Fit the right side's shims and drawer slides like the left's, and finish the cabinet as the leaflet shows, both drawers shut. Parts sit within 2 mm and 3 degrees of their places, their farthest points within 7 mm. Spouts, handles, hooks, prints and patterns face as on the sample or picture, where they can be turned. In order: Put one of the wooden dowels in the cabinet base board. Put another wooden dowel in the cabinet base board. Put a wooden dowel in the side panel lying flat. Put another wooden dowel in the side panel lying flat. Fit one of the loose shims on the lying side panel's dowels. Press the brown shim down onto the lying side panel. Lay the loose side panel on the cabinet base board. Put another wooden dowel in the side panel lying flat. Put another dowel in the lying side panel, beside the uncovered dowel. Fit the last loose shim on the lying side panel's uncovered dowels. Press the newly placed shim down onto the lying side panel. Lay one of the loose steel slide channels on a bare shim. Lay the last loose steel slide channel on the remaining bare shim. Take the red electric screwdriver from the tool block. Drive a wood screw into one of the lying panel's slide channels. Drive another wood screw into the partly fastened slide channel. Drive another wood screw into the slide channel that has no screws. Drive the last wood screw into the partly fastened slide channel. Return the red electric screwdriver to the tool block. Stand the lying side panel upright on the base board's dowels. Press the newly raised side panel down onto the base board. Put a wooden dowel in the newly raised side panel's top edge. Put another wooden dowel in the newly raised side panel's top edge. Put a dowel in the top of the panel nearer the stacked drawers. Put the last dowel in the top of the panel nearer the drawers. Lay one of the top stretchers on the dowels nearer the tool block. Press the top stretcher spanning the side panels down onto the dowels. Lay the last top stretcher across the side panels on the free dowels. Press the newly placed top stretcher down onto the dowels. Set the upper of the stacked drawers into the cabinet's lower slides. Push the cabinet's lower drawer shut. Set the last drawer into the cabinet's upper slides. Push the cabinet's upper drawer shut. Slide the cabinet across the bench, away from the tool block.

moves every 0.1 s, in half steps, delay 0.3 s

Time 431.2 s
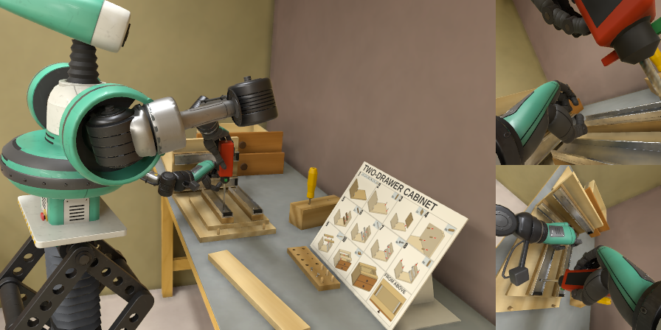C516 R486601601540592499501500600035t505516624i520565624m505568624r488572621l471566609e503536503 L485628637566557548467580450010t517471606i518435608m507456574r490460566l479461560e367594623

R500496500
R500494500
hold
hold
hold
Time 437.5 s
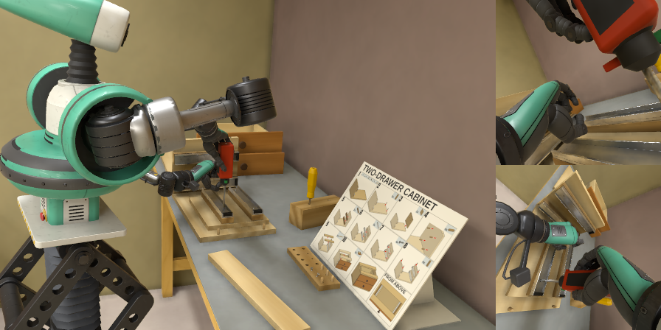C516 R485603601541591500500500600035t503516623i519564623m504568624r487572621l470567610e502537504 L485628637567557548467580450010t517471606i518435608m507456574r490460566l479461560e367594623

R503522498
R503524498
R503524498t515549482i501482494m500490497l502497499
hold
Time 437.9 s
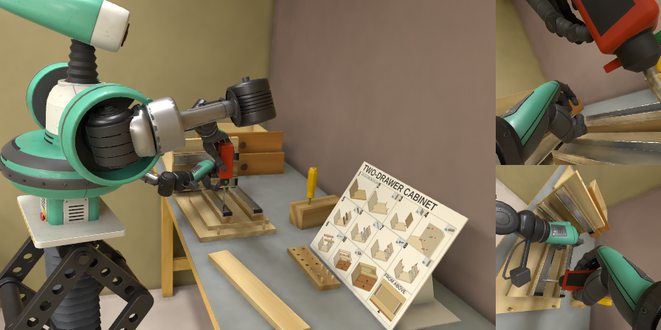C516 R485604601541591500500500600035t503516623i519563623m504568623r487572621l470567610e502537504 L485628637567557548467580450010t517471606i518435608m507456574r490460566l479461560e367594623

hold
hold
hold
R503522498
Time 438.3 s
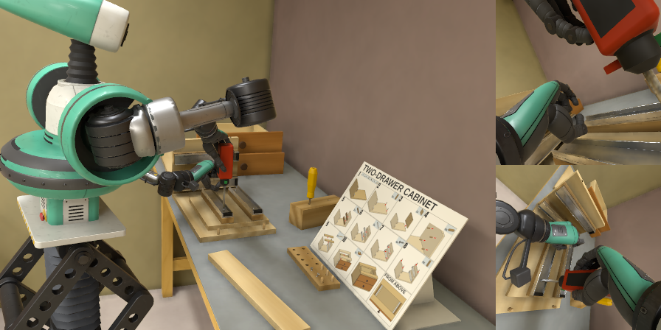C516 R485604601541591500500500600035t504516623i521564624m504568624r487572621l471566609e502537504 L485628637567557548467580450010t517471606i518435608m507456574r490460566l479461560e367594623

hold
hold
R503522498
R503524498
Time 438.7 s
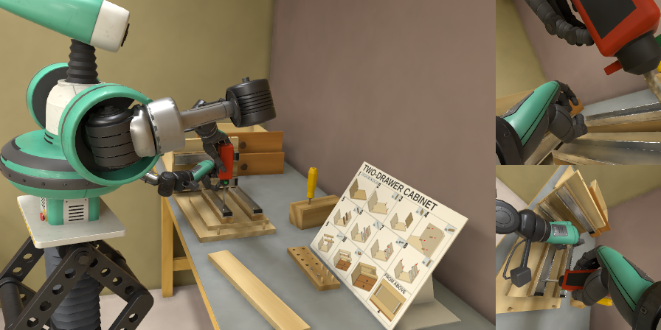C516 R485604601541591500499501600035t504516623i521564624m504568624r487572621l471566609e502537504 L485628637567557548467580450010t517471606i518435608m507456574r490460566l479461560e367594623

hold
R503524498
R503526498
hold
